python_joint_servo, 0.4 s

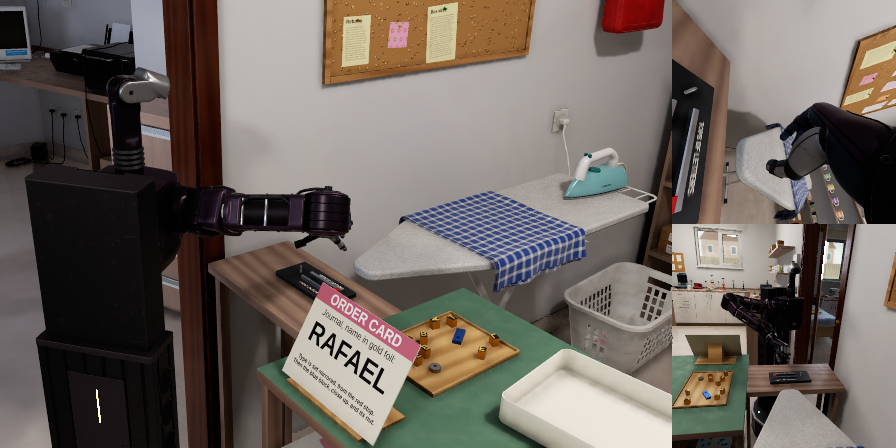R joints 53 116 -80 136 0 -25 67, 372 -408 989, 45 -34 -82, 88 32 35, 19, tips 13 17 104, 13 61 106, 5 36 63, -9 34 56, -18 33 50. Torso joints 649. Base. Camera -1348 -766 1805, 89 20 -40, 23 -97 3
arm.servo_j([0.931, 2.021, -1.388, 2.374, -0.004, -0.444, 1.173])
arm.gripper.move(0.019)
arm.move_thumb(0.013, 0.017, 0.104)
arm.move_index(0.013, 0.061, 0.106)
arm.move_middle(0.005, 0.036, 0.063)
arm.move_ring(-0.009, 0.034, 0.056)
arm.move_little(-0.018, 0.033, 0.050)
torso.move(0.649)
base.move(0.000, 0.000, 0.000)

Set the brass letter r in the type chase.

arm.servo_j([0.823, 2.289, -1.344, 2.232, 0.111, -0.065, 1.157])
arm.move_index(0.012, 0.061, 0.106)
arm.move_middle(0.005, 0.036, 0.062)
arm.move_ring(-0.009, 0.034, 0.055)
arm.move_little(-0.018, 0.032, 0.050)
